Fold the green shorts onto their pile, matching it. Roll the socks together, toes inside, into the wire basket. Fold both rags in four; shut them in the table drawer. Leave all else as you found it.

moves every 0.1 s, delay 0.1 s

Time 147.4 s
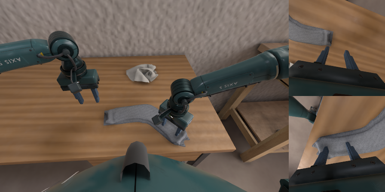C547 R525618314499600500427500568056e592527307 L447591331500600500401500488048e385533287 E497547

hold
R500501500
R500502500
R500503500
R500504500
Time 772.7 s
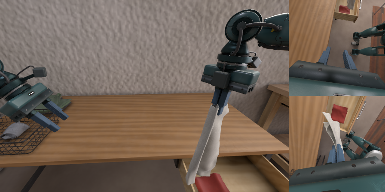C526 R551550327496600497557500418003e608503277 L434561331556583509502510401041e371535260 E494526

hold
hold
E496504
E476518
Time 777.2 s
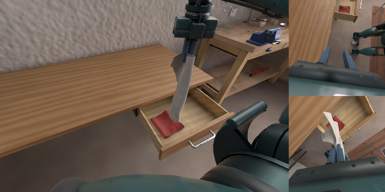C543 R535552352499600499600500497003e598513314 L399554300548583530541510409041e369529211 E471543

R518510507501489500500
R517511507501490500500
R517512507501491500500
R517512507500492499500
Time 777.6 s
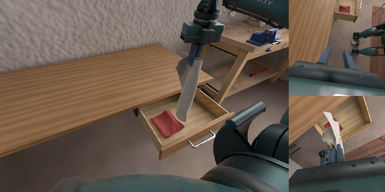C543 R543556355499600500599501513003e602519312 L399554300548583530541510409041e369529211 E471543

R516513507500493499500
R515514506500493500500
R515515506501493500500
R515516506501493500500
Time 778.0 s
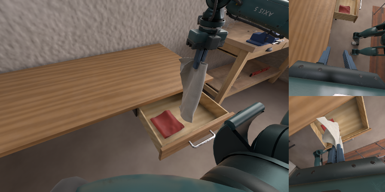C543 R549562358499600500597501524003e605524310 L399554300548583530541510409041e369529211 E471543

R514517506500493500500
R513517506500494500500
R513517506500494500500
R512517505500493500500
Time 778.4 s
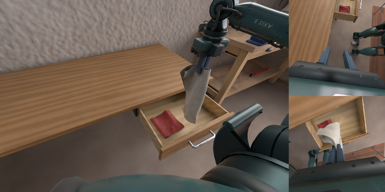C543 R555569360500600500594500533003e608529308 L399554300548583530541510409041e369529211 E471543

R512518505500493500500
R511518505501494500500
R509515505501495500500
R506511503500496500500
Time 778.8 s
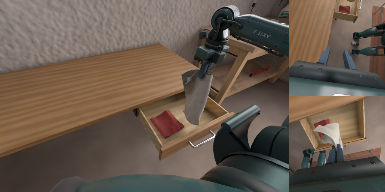C543 R560577362499600500591500542003e610532306 L399554300548583530541510409041e369529211 E471543

hold
R501501500
hold
R500500500
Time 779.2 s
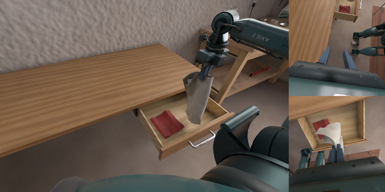C543 R562579363499600500590501544003e610533306 L399554300548583530541510409041e369529211 E471543

hold
hold
hold
hold
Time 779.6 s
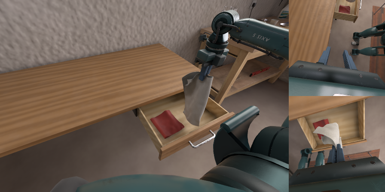C543 R562579363499600500590501544003e610534305 L399554300548583530541510409041e369529211 E471543

hold
hold
hold
hold
